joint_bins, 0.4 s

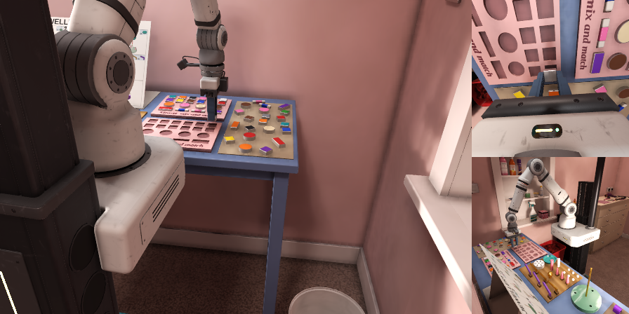R joints 10 37 117 0 26 76, 516 -84 825, -1 0 -100, 100 7 -1, 25. Torso joints 500. Base. Camera -483 -346 1229, 87 16 -47, 20 -98 2

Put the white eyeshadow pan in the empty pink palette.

128 131 127 128 126 128 45 128 128 128 128
